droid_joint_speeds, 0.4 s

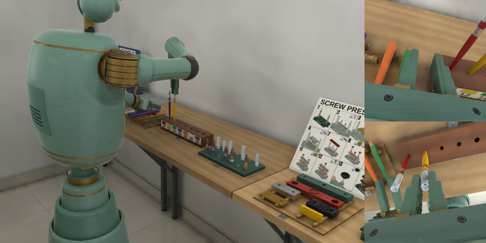R joints 90 -4 -77 67 119 -123 -70, 507 62 200, 1 0 -100, 1 -100 0, 11. L joints 59 45 -98 128 10 -104 -49, 470 164 107, 93 1 -37, 1 -100 0, 21. Torso joints 324. Base. Camera -523 -1304 647, 58 74 -33, 79 -62 1

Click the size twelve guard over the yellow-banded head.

[0.05, 0.01, 0.00, 0.02, 0.06, -0.03, 0.04, 1.00, -0.01, 0.00, 0.00, 0.01, 0.00, -0.02, 0.00, 0.81, 0.000, 0.000, 0.000, 0.000]
